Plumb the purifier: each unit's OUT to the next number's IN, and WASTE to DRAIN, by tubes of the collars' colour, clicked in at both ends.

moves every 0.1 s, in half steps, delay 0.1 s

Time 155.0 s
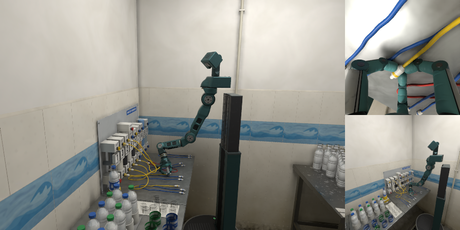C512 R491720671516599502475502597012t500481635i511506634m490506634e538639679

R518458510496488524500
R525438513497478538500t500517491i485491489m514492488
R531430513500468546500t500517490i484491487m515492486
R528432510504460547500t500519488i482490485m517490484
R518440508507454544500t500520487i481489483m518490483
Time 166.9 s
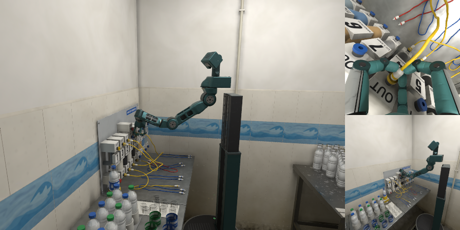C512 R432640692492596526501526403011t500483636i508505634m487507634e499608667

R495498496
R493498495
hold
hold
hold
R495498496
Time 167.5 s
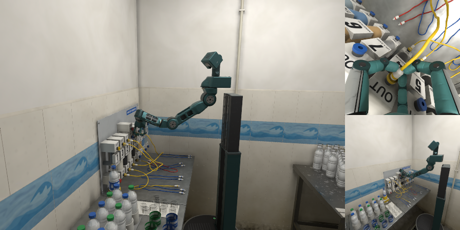C512 R432640692492596526500526403011t500483636i508505634m487507634e499607667

hold
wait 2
R489500495
R483502495
R478504495
R473504497
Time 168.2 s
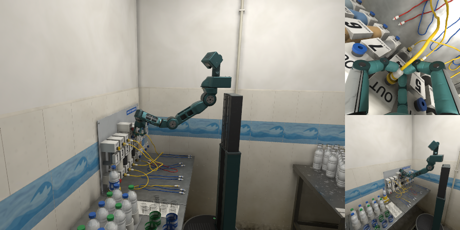C512 R432640691492596526500526403011t500483636i508505634m488507634e499606666

R468502499
R464502498
hold
R466502499
hold
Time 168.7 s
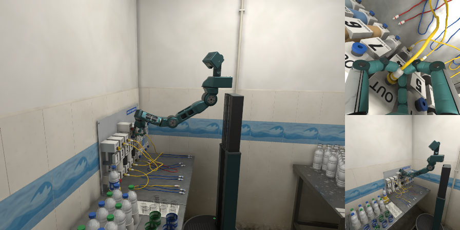C512 R431640692492596525500526403010t500482636i508505635m489507634e498605667

hold
hold
R476500496
R484500496
R493498495
R500498494
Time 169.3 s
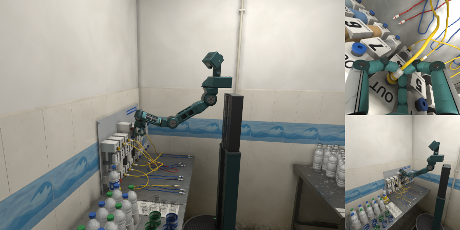C512 R431640692492596526500526403010t500482636i508505635m488507634e499607667

R502498494
R500498494
hold
hold
Rt500518488i484491484m516491486
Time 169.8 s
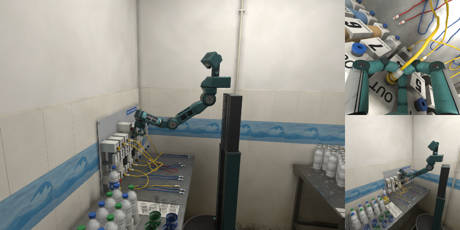C512 R432640691492596526500526403010t500482636i507504634m489507634e499608666

R498498495t500509494i494497493m507496494
Rt500498499i508504500m496503500
Rt500495500i512507502m491505502
R499498497t500495500i514508502m490506502
R497496497502500501500t500496500m490506502
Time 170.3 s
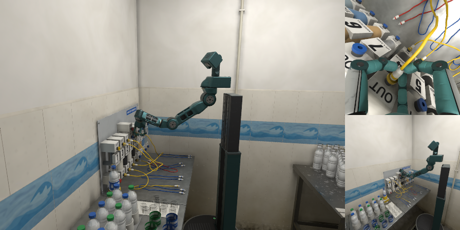C512 R432641692492596526500526403020t500478636i515509635m486508635e500608667

R495492496t500499501i504502501m490506503
R496490494i500500501
R499482491t500501500m491505502
R504474486i499499500m491505502
R510466482
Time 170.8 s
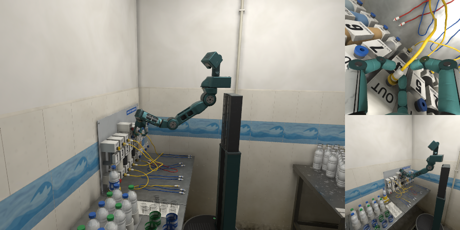C512 R433639692493596526500526403031t500477637i521512637m479512637e500608667

R516464478
R512476481m495503500
Rm501500499
Rm505497499
Rm506497499
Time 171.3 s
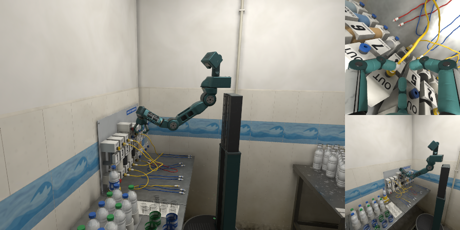C512 R435633689492596527500527404035t500477636i521512637m474515637e500609665

hold
hold
R503500499
hold
R502500501
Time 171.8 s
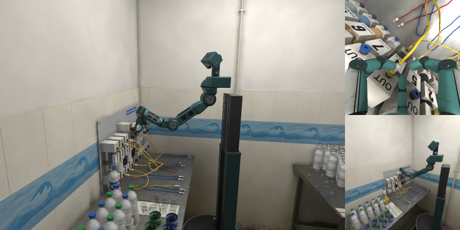C512 R436633689492596527500527404031t500477636i521512637m479512636e500609665

hold
hold
hold
R526508506500500504500
R557516515501502507500
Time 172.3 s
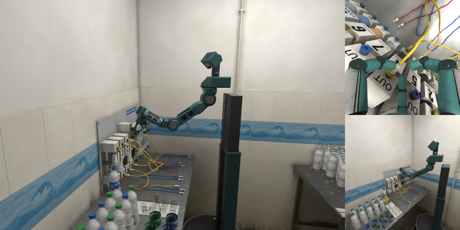C512 R436633690492596526500527404031t500477636i521512637m479512636e502611665

R588530528502506510500
R604538542501510513500
R611546551497514512500
R608548557495518513500
R603552559495522513500
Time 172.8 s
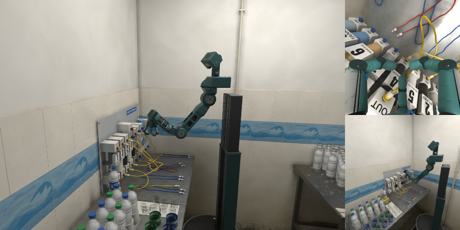C512 R460642698484595527490526404031t500477636i521512637m479512636e524632671

R598556561495526513500
R597558563492530514500
R597556563490534513500
R601552560488536512500
R603550559488538512500
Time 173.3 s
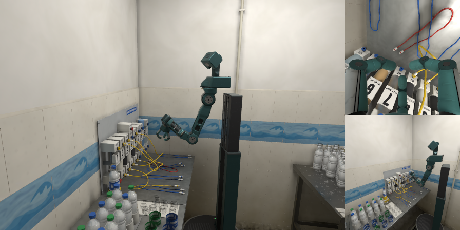C512 R485656714478594525463516408031t500477636i521512637m479512636e548642678

R607548556486542513500
R609546550486544513500
R611544545486548513500
R613542541485552511500
R615540536485556511500
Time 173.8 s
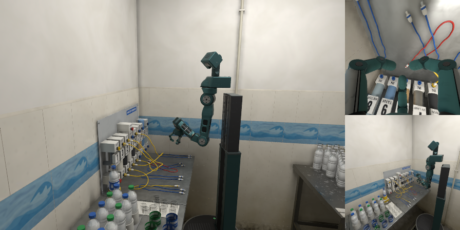C512 R514669727475594522430498429031t500477636i521512637m479512636e569645675

R617540532483558510500
R619538527483562510500
R619536522483564508500
R619534516485564509500
R613530509487562510500
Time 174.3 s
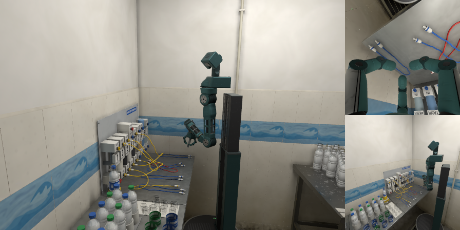C512 R544678733476595520405481476031t500477636i521512637m479512636e575645666

R594522505490550509500
R566514502491536505500
R535508500496520500500
hold
hold
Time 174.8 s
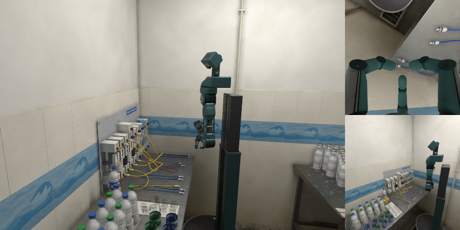C512 R562683734477595521404475510031t500477636i521512637m480512636e573644662

hold
hold
B500500501
B504500508
B510500521
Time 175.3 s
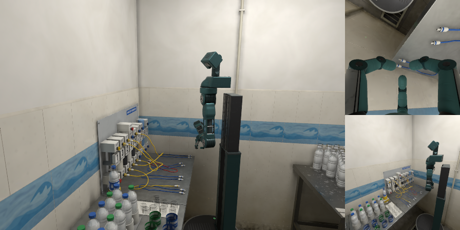C512 R561683734478595521404475510031t500477636i521512637m480512636e573644662

B518501538
B525501552
B531502562
B535502570
R498500499500498500500 B537502576
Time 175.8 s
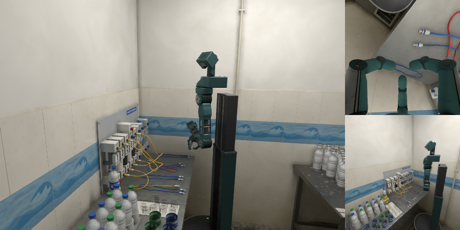C512 R538683725474595517403475491031t500477636i521512637m480512636e563644657

B538503576
B537502574
B534502568
B528502558
R496500499 B522501547
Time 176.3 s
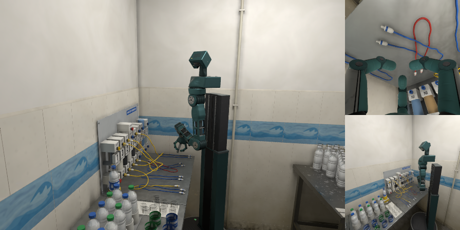C512 R509683707471595510409475467031t500477636i521512637m480512636e550644648

B516501531
R515498508 B508500516
hold
hold
R500502503500502500500
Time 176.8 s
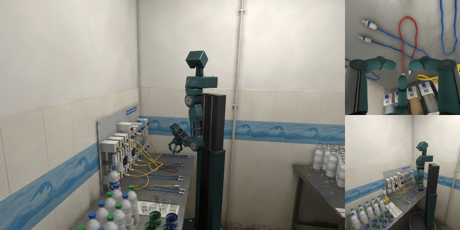C512 R504682702470595508411475461031t500477636i521512637m480512636e548644645

hold
hold
hold
hold
hold
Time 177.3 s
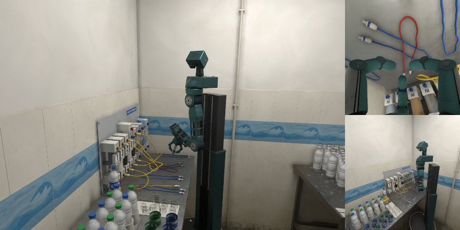C512 R504683703470595508411475462031t500477636i521512637m480512636e548644646

hold
hold
R527506512497514502500
R555514525492530503500
R581532535489546506500
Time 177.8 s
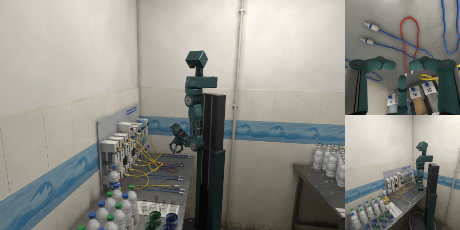C512 R509684705470595509408473472031t500477636i521512637m480512636e547644644

R591552541488556507500
R582578537485558507500
R563594529487554505500
R539588518490542503500
R519566511494526502500
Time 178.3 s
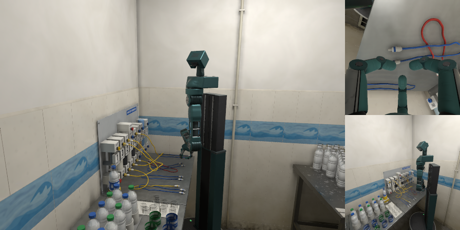C512 R527702711468594512408466518031t500477636i521512637m480512636e542645644

R507536505497512500500
R501514502
hold
hold
R494510499499500488500
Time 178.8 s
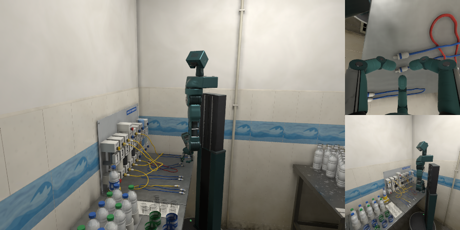C512 R528707712469594513409467523031t500477636i521512637m480512636e541645644

R489520499497500480500
R484526500495500474500
R484528500495502474500
R482528499495502474500
R483528498493502475500
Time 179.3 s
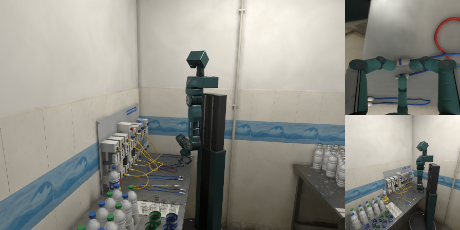C512 R525713711490599509404487525031t500477636i521512637m480512636e541645651

R490530497492500473500
R497532500493500475500
R501524502495500484500
R501516502497502490500
R503508500
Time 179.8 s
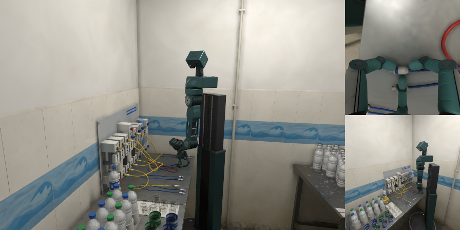C512 R524720710508600504404506526031t500477636i521512637m480512636e537645659

R503502500499500498500
hold
hold
hold
hold
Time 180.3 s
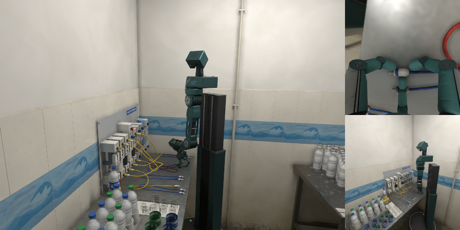C512 R525720710508600504404507526030t500477636i520512637m480512636e537645659

R498502504
R498504504
hold
hold
R501502504
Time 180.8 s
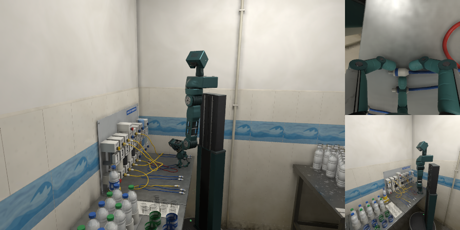C512 R524720710508600504404507526030t500477636i520512636m480512636e536645660

hold
hold
hold
hold
Rt500502500i497498500m503498500
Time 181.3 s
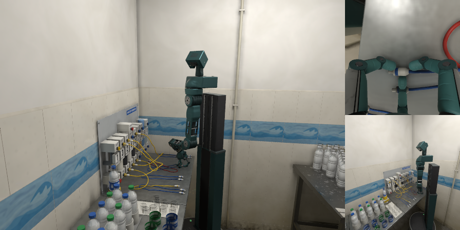C512 R524720710508600504404507526030t500477636i520512636m480512636e536645660

Rt500504500i496498500m504498500
Ri496498500m504498500
Rt500504500i496498500m504498500
Rt500504500i496498500m504498500
Rt500499500i496498500m500500499
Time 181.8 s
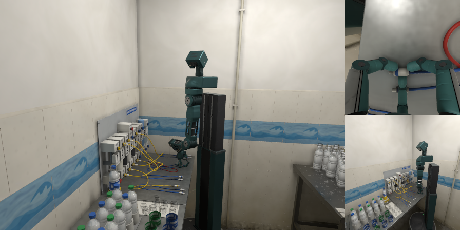C512 R524720710508600504404507526020t500482637i515509636m484509637e536645660

Rt500503498i495497497m506497496
Rt500510493i486492490m515491489
Rt500517489i480489482m522487482
Rt500516489i480488482m523487481
hold
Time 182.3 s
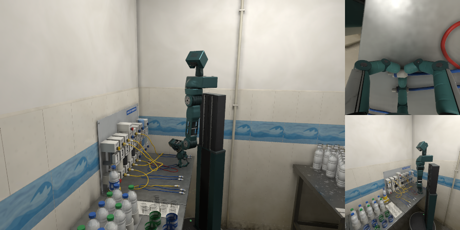C512 R524720710508600504404507526011t500488633i509505632m484509636e536645660

Ri483490486m525486480
Rt500509494i487492491m521488485
Rt500507495i488493493m519489487
Rt500508495m520489486
hold
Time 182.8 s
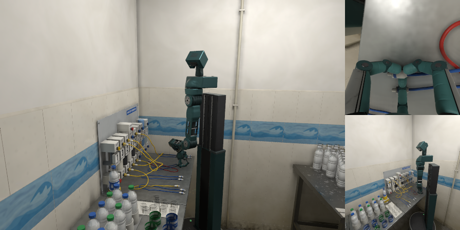C512 R524720710508600504404507526011t500488634i509505633m484509637e536645660

hold
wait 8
R503500500
hold
hold
hold
